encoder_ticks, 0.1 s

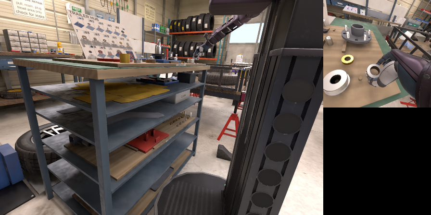R joints 93 122 -117 80 125 -28 -8, 213 -643 912, 32 27 -91, 64 -77 0, 25, tips 12 13 104, 13 65 105, 5 38 53, -8 35 47, -18 35 43. Torso joints 686. Base. Camera 86 562 891, 28 -91 -30, -95 -31 5
3111,3435,716,2954,3467,1730,1961,25,12,13,104,13,65,105,5,38,53,-8,35,47,-18,35,43,686,0,0,2048

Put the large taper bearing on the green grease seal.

3071,3443,777,3055,3441,1697,1957,10,14,30,101,14,49,102,5,38,53,-9,36,46,-18,35,43,686,0,0,2048
